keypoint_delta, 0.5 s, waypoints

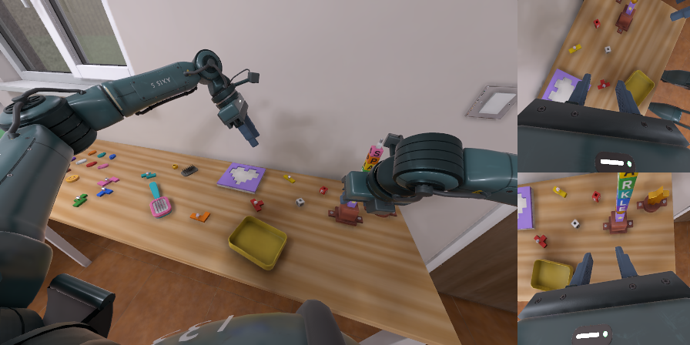R 231 303 286, 9 86 50, 99 -2 -15, 42. L -13 230 467, 53 85 -1, -5 2 -100, 46. Base. Head 16 38. Camera 497, 0 61 79, 100 0 0

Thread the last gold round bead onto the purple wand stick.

R500500500 L386569525531489585459489568 B500500500
